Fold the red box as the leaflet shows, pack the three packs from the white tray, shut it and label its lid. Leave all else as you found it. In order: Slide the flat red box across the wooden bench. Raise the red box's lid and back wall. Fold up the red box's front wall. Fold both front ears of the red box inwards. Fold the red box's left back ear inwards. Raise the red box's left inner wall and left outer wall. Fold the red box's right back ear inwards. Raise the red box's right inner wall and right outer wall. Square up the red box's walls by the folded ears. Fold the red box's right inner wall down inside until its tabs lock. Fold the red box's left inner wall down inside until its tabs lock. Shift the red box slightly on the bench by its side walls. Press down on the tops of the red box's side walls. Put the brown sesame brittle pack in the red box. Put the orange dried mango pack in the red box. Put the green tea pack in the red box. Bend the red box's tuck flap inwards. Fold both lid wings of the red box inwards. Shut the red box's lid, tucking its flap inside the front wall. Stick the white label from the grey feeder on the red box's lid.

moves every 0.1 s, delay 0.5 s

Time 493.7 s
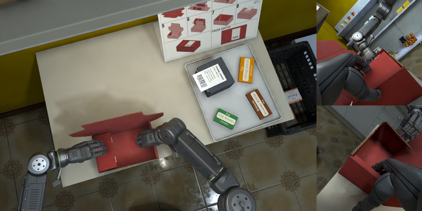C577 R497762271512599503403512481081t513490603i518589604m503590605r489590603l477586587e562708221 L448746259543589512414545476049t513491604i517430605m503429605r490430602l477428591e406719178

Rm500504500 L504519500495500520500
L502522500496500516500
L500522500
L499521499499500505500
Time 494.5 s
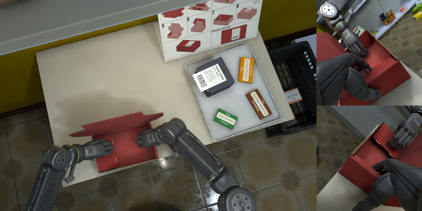C577 R497762271511599503403512481081t513490603i518589604m503591605r489590603l477586587e562708221 L450755260504600501404504473048t513491604i517430606m503430605r490430602l477428591e409712183

Li500501500
hold
hold
hold
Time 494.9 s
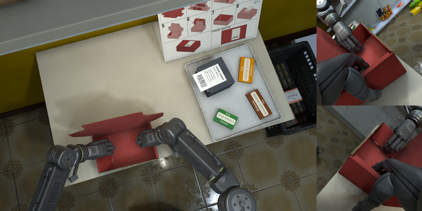C577 R497762271511599503403512481081t513490603i518589604m503590605r489590603l477586587e562708221 L449761260500600500404500473048t513491604i517430605m503430605r490430602l477428591e411714184

hold
Li500500501
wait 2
L499501499t500498500r500502500l500503500
L498501499t500491500i500504500m500502500r500505500l500505500
Lr500505500
L498501499i500505499m500503499r500505500l500503500
L498500499500500499500t500495499i500506499m500505499r500502500l500504500
L497500499500500498500t500494499i500506499m500504500r500502499
Rm501503500 L496500499501500497500t501492498i500506499m500504500r500503499l500504500
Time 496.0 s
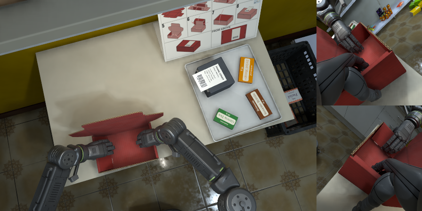C577 R497762271511599503403512481081t513490603i518589604m503590605r489590603l477586587e562708221 L449761259500600500404500473048t513490604i517430606m503430605r490431602l477430591e411714184

L496500499501500497500t501491498i500506499m500504500r500502500
L496499499501500496500t501490498i500507499m500505499r500501500l500502500
Rm500503500 L497499499501500495500t500491498i500507499m500505499r500501500l500502500
L497499499502500494500t500490498i500507499m500505499r500502500l500503500
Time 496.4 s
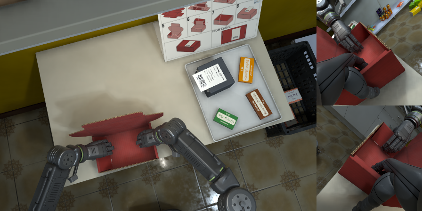C577 R497762271511599503403512481081t513490603i518589604m503590605r489590603l477586587e562708221 L448762259500600500404500473038t513484604i517434605m503434604r490434603l477435591e410714183

L498499499502500494500t500489498i500507499m500505499
L498499499502499494500t501488498i500507499r500502500
L497498499502499494500t501487497i500509498m500505499r500502500l501502500
L498499499501500494500t501486496i499510498m500506499r500502500
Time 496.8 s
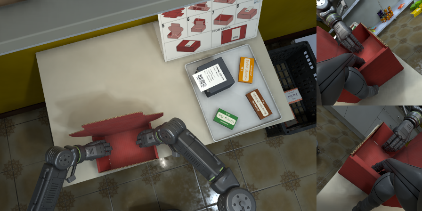C577 R497762271511599503403512481081t513490603i518589604m504590605r489590603l477586587e562708221 L447762259504600501404504473028t513479603i518439605m503438604r490437602l476438591e409715182

L498499499501500494500t501484496i499511498m500507499r500502500l500502500
L498499499501500495500t501483495r500503500l500501500
L498499499501500496500t501481494i500512497m500508498
Lt502480493i500514496m500509497r500503499l501502500
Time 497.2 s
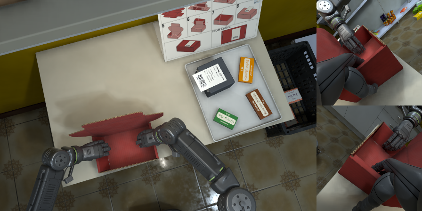C577 R497762271511599503403512481081t513490603i518589604m503590605r489590603l477586587e562708221 L447761259511599503404511473024t513477604i518441605m503440604r490439602l476441591e408717181

Rm500502501 Lt502479493i500515496m501510497r500504499
Lt502478492
Lt502476491l500502500
Rm500501501 Lt502474490i499515495m500509497
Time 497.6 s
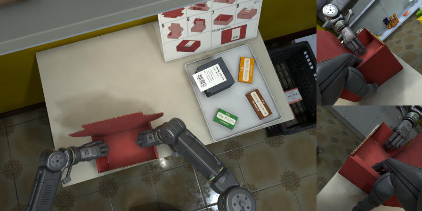C577 R497762271511599503403512481081t513490603i518589604m503590605r489590603l477586587e562708221 L446761259517598504405517473022t513476604i517442605m503441605r489440602l477442592e408718180

Lt502474489m500509497r500503500l500502500
Lt502473489i499515495m500509497l500502500
L502500500500500501500t503473488r500503499l500502500
L503500500499500503500t503471487i500514495m500508497r500503499
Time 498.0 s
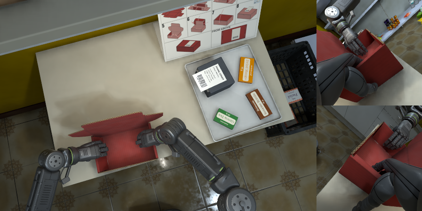C577 R497762271512599503403512481081t513490603i518589604m503591605r489590603l477586587e562708221 L446761259518598505405519473019t513475604i518444605m504443605r489442602l477443592e408718180

L504501500498500508500t503471486m500508497r500503499l500502500
L505501500496500514500t503471485i499513495
L506500500496500514500t503471484l500502500
L504498500499500506500t503470484i499513495m500508498r500502500l500502500
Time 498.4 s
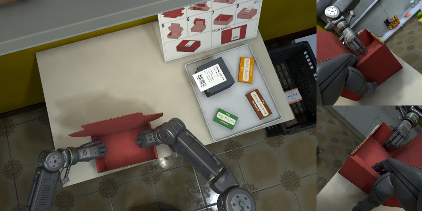C577 R497762271512599503403512481081t513490603i518589604m503590605r489590603l477586587e562708221 L445761259518598505406519473012t513472604i517448604m504447604r489445602l477445592e408718180

L502496500501500497500i500514494
Rm500505500 L501495500503500491500t504471484l500502500
L501494500503500490500t504470483m501508496r501502500
Rm500506500 Ll500502500
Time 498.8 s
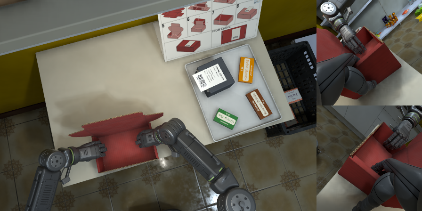C577 R497762271512599503403512481081t513490603i518589604m503588605r489590603l477586587e562708221 L445762259511599503405511473006t513469603i518452603m503451603r489448601l477447592e408717181

L502497500501500496500
Rm500507500 Le500497501
Li499513494r500502499l501503499
L502497500
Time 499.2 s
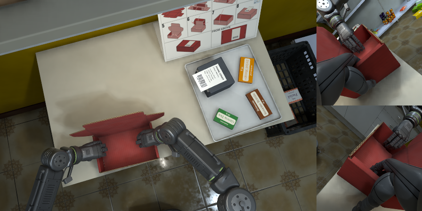C577 R497762271511599503403512481081t513490603i518589604m503587605r489590603l477586587e562708221 L446761259510599503404511472004t513468603i518452604m503451604r489449601l477448592e408717181

Rm500507500
Rm500508500
hold
hold
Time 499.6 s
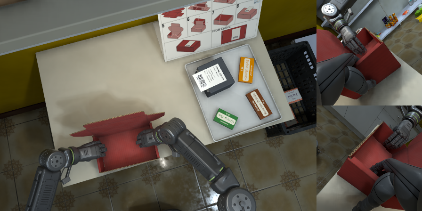C577 R497762271511599503403512481081t513490603i518589604m504588605r489590603l477586587e562708221 L446761259514599504405514473004t513469603i518453604m504452604r490450601l477448592e408718180

Rm499509499 L502498500499500503500
R501505498 L503500501497500511500t504470483i499512495m500509495l500502500
R501502498 L504501501496499517500
R500499498m499509499 L504502501495499521500
R500494499m500509499 L504502500495499519500
R500490499
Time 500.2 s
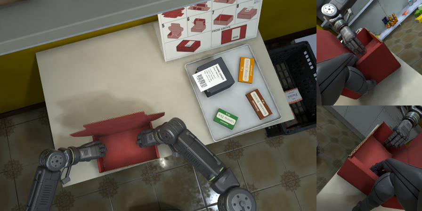C577 R497762271511599503403512481081t513490603i518589604m504588606r489590603l477586587e562708221 L446761259514599504405514473004t513469603i518453604m504452604r490450601l477449592e408717180

R500488499m501498500
Rm500494501 Ll500502500
Rm500493501 L500500499500500501500
R501498499500501500500
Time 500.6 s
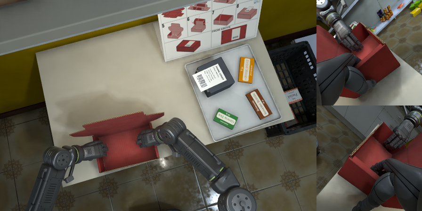C577 R497762271512599503403513481081t513490603i518589604m503594605r489590603l477586587e562708221 L446762259496600499404496473004t513468603i518452604m503452603r490450601l477450592e410713184

hold
hold
hold
hold
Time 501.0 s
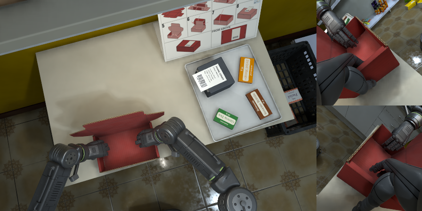C577 R497759271514599503403514480081t513489603i518589604m503593605r489590603l477586587e562706221 L446762259489599497405488473004t513468603i518452604m503452603r490450601l477451592e411712185

hold
hold
R501500498
hold
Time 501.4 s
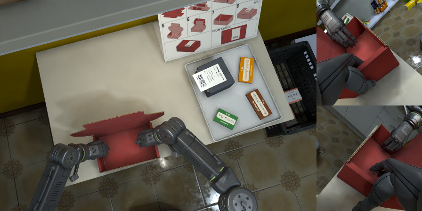C577 R498759271514599503403514481081t513490603i518589604m503590606r489590603l477586587e562706221 L446762259488599497405488473004t513468603i518452604m503452603r490450601l477452592e411712185

Lt504470484i499511496m501510495l501502499
hold
R500499499
hold
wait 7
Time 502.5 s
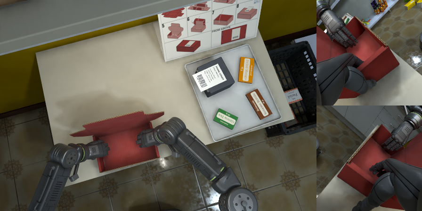C577 R498759270514599503403514481081t513490603i518589604m503590606r489590603l477586587e563706221 L446762259488599497404488473004t513468603i517452604m504452603r490450601l478452591e411711185

hold
hold
hold
hold
hold
hold
Lt504471484m500511494l500501500
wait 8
Li500510496m502512493r500502500l500502499
hold
hold
hold
hold
B501498501
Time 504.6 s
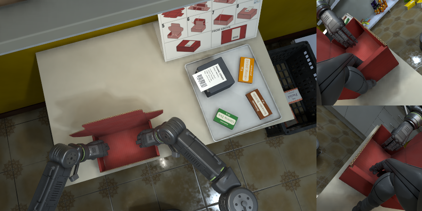C577 R498759270514599503403514481081t513490603i518589604m503590606r489590603l477586587e563706221 L446762259488599497404488473004t513468603i517452604m502452603r490451600l477452592e411711185

B506491506
B512481512
L502501501t502471484i499511496m504512492r500502499l500500501 B518470518
R503501501 B524462523
B528455528
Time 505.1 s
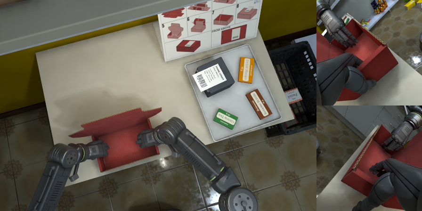C577 R498759270514599503403514481081t513490603i518589604m503590606r489590603l477586587e563706221 L446762259488599497404488473004t513469603i518452604m501452603r490452601l477454591e411711185

Lm497509496l500499500 B532449531
B534446533
B535445534
Lm499510494 B535445534
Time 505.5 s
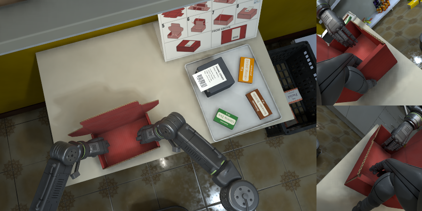C577 R499759277514599503404514477081t513490603i518589604m503590606r489590603l477586587e567707233 L448762264489599496406488469004t514469603i517452604m505453602r490453600l477454591e418712190

B534447533
B531452530
B526458526
B521466521
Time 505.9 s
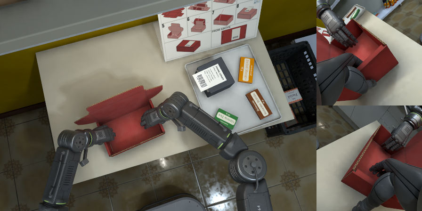C577 R502759295513599504406514468081t513490603i518589604m503590606r489590603l477586587e574707258 L453762276489599495409488460004t513469603i517452604m505452602r489452600l477453592e430712200

B516475515
B510485509
hold
hold
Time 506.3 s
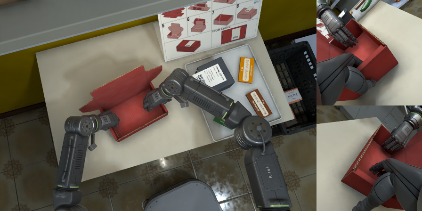C577 R504759312513599505410514460081t513490603i518589604m503590606r489590603l477586587e578706281 L456762290489599494413488452004t513469603i517452604m505452602r489452600l477453592e440711210

hold
hold
hold
L501500500
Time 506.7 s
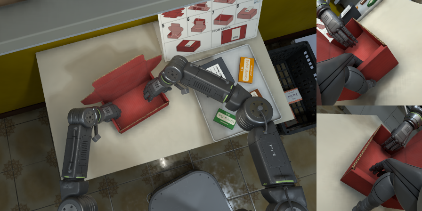C577 R504759320512599506411514456081t513490603i518589604m503590606r489590603l477586587e579706289 L457762295490599493415488448004t513469603i517452604m505452602r489452600l477453592e443711214

hold
hold
hold
hold
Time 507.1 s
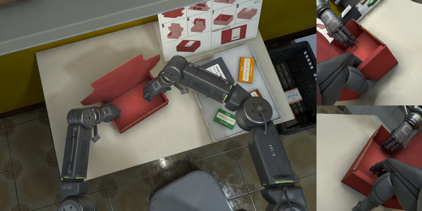C577 R503759319512599506411514456081t513490603i518589604m503590606r489590603l477586587e579706289 L457762295490599494415488448004t513469603i517452604m505452602r489452600l477453592e443712214

Lt503475488i500509497m499509496
R501499499 Lt501489496i500504499m499504498r500501500
L500499499t500501500i500499500m501500500r500499500
Lt500501500m501499500l500499500
Lt500501500i500498500m501498500r500498500l500497500
Lt500501500i500498500m500497500r500497500l500496500
Lt500504499i500495500m500495500r500495500l500494500
L501499499t500513500i500489500m500488502r500490501l500488500
Lt500517501i500484501m499484503r500487502l499487501
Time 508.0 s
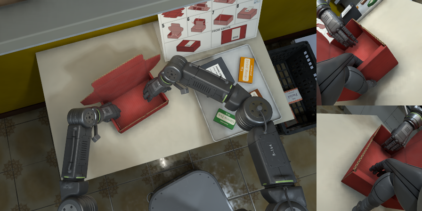C577 R503759319512599506411514456081t513490603i518589604m503590606r489590603l477586587e579706289 L457762295490599494415488448006t513470604i517452605m504452602r489452601l477453592e443711214

Lt500519501i500481501m499480503r500484502l499480500
Lt500519500i500481500m499479501r500481501l499481498
Lt500519500i500482500m499479500r500484500l500482496
Lt500518499i501483499m499484500r500479499l501487495
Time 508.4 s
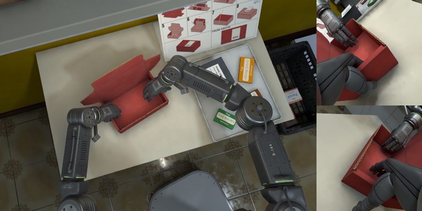C577 R503759319512599506411514456081t513490603i518589604m503590606r489590603l477586587e579706289 L457762295490599494415488448013t513473604i517447605m505447602r489448601l477447592e443711214

Lm499490500l501490495
hold
hold
hold
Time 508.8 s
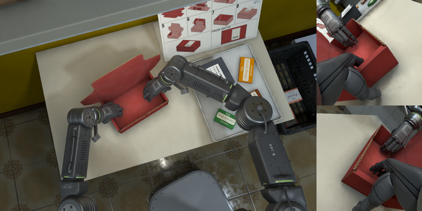C577 R503759319512599506411514456081t513490603i518589604m503590606r489590603l477586587e579706289 L457762295490599494415488448059t513495605i517425606m504424606r489427603l476425591e443711214

Ll499498499
hold
hold
hold
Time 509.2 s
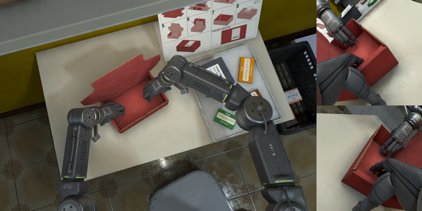C577 R503759319512599506411514456081t513490603i518589604m503590606r489590603l477586587e579706289 L457762295490599494415488448081t513510603i518413605m503410606r489410602l477414587e443711214

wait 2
R501498499
hold
L501498499
R500497499 L501497499
R500488499 L501487499e498488502
R500476499 L500475499e496480502
R501463499e501479503 L500462499e494469500
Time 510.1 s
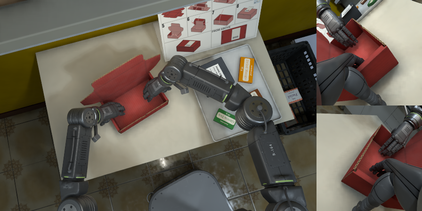C577 R504759319512599506411514456081t513490603i518589604m503590606r489590603l477586587e580706289 L457762295490599494415488448081t513510603i518413605m503410606r489410602l476412586e443711214

R503456500e502470504 L500453498e494463500
R512459507498498503500e507470504 L494453492501499497500e490469493
R523468516496496507500e512476503 L486459483503497495500e482478480
R531478522495494509500e513484502 L479470475505496492500e477493470
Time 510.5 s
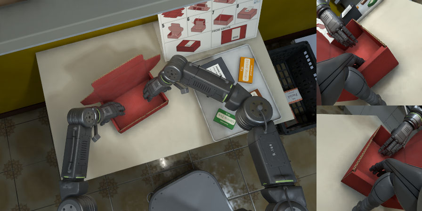C577 R503757320512599506411514456081t513490603i518589604m503590606r489590603l477586587e580705289 L457760295489599494415488448081t513510603i518413605m503410606r489410602l476412586e442709214

R533486524495494510500e510492502 L475480472505495491500e477501464
R525492518496495508500e505497500 L480489477504496493500e483502471
R515496510 L488495485e491502484
hold
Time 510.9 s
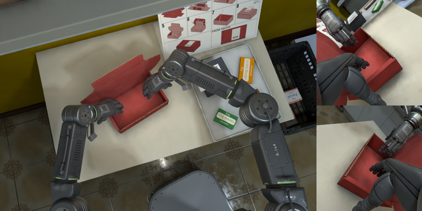C577 R505744321511599506412512455081t513490603i518589604m503590606r489590603l477586587e582696291 L456746294491599494415489448081t513510603i518413605m503410606r489410602l476412586e438698211

L499499498
hold
hold
hold
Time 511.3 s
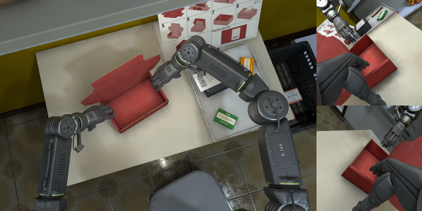C577 R514740328501600500414501449081t513490603i518589604m503590606r489590603l477586587e586694291 L449740286499600500418499443081t513510603i518413605m503410606r489410602l476412586e431698201

hold
Lm501500500r500511502l500503502
Li501498500r500536495l502520506
Li502498500m502500500r502554472l505547495
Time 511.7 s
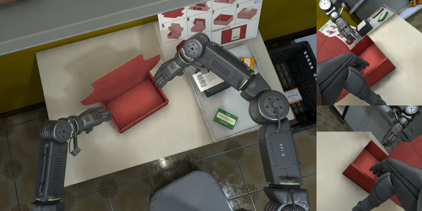C577 R515740328500600500414500449081t513490603i518589604m503590606r489590603l477586587e586693291 L448739286500600500418500443081t513510603i518413605m503410606r489410602l476412586e431698200

Lr502544457l506552472
Lr502521462l504533460
Ll501509470
Ll500499487
Lr500500496l500500496
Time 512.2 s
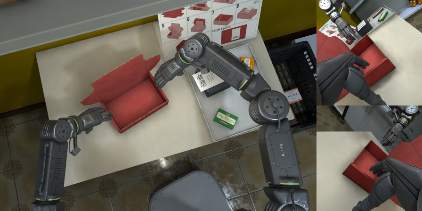C577 R515740328500600500414500449081t513490603i518589604m503590606r489590603l477586587e586693291 L448739286500600500418500443081t513510603i518412605m504410606r489434602l477424591e431698201

Ll501500497
Lr500499497l500500498
hold
hold
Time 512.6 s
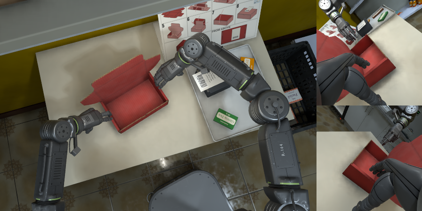C577 R515740328500600500414500449081t513490603i518589604m503590606r489590603l477586587e586693291 L448739286500600500418500443081t513510603i520413605m505410606r491467559l482467553e431698201

hold
hold
hold
hold
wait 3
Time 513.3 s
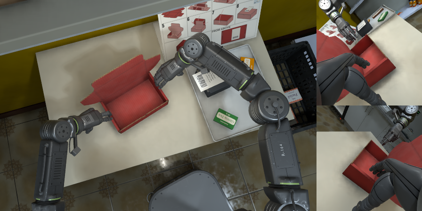C577 R515740328500600500414500449081t513490603i518589604m503590606r489590603l477586587e586693291 L448739286500600500418500443081t513510603i520413605m505410606r491466555l482467550e431698201

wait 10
Ri501500500m501500500r500491501l500499501
Rr501462494l501479505
Ri502500500m502500500r502445470l505454494
Rr502456454l506449471
Rr501481460l503468462
Rl501491470
Rr500500495l500500489
Rr501500498
Rl501500498
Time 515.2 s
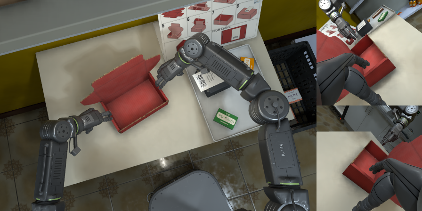C577 R515740328500600500414500449081t513490603i520589604m505590606r491536577l481542582e586693291 L448739286500600500418500443081t513510603i520413605m505410606r491466555l482467550e431698201

Rr500500499l501500498
hold
Rl500500499
Rl500500499
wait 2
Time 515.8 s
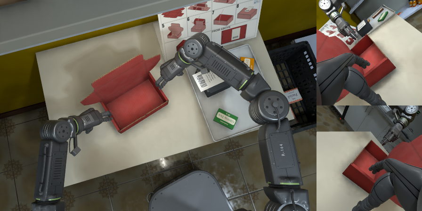C577 R515740328500600500414500449081t513490603i520589604m505590606r492534556l482532551e586693291 L448739286500600500418500443081t513510603i520413605m505410606r491466555l482467550e431698201

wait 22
R501505499 L501505499
R501510499 L500511499
R501514499 L500514499
R500514499 L500514499
R500513499 L501512499
R500510499 L501510499
R501508499 L501509499
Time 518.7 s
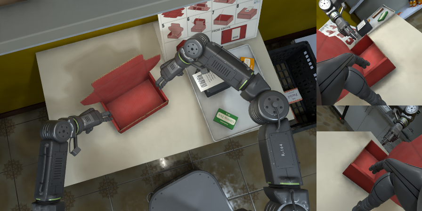C577 R515741328500600500414500449081t513490603i520589604m505590606r491534555l482532551e586694291 L448741285500600500418500443081t513510603i520413605m505410606r491466555l482467550e431699201

R501508498 L501508499
R501509499 L501510499
R501510499 L500511500
R501510500m501498500 L500512500
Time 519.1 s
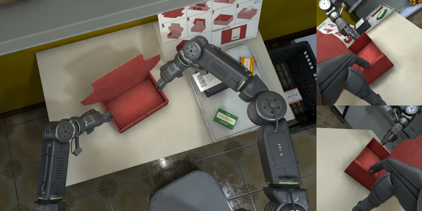C577 R514745329500600500414500449081t513490603i520589604m505590606r491534555l482532551e586697291 L448745286500600500418500443081t513510603i520413605m505410605r491466555l482467550e431701201

R501511500 L500512500i500498499
R501509501 L500512500
Rm500495501 Lm500503502
Ri500495502m500494502 Li500499500
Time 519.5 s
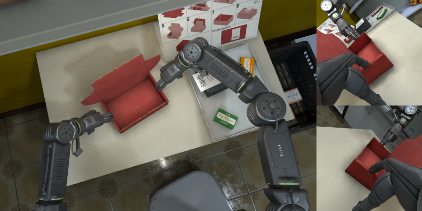C577 R514746328498600500414498449081t513490603i520590604m505592605r491534555l482532551e585698291 L448746285501600502418502443081t513510603i520412605m505409604r491466555l482467550e432702200

Ri500494502
R502503502m500493502 L500511499m500504503
Ri500493502 L501510499
R503500502i500493502m499493501 L501507500m500505503
